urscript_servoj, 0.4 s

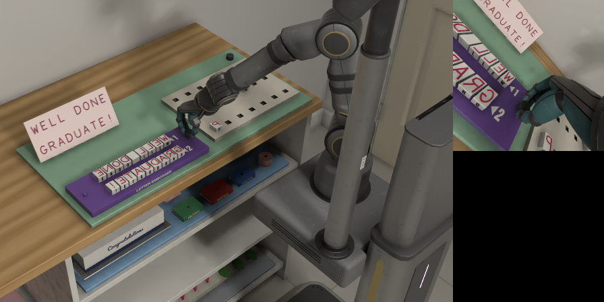R joints -30 7 3 128 -57 22 81, 423 185 56, 0 1 -100, 100 3 0, 18, tips 13 25 104, 18 55 106, 3 55 105. Torso joints 523. Base. Camera -603 1011 1146, 55 -51 -66, -66 -75 3
servoj([-0.5182, 0.1135, 0.0566, 2.2420, -0.9960, 0.3773, 1.4103])
rq_move(199)
set_thumb([0.013, 0.025, 0.104])
set_index([0.018, 0.055, 0.106])
set_middle([0.003, 0.055, 0.105])
set_torso([0.523])
set_base([0.000, 0.000, 0.0000])

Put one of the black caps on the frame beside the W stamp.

servoj([-0.5328, 0.1444, 0.0408, 2.2492, -1.0797, 0.3572, 1.4995])
rq_move(246)
set_thumb([0.014, 0.031, 0.103])
set_index([0.017, 0.050, 0.104])
set_middle([0.004, 0.053, 0.105])
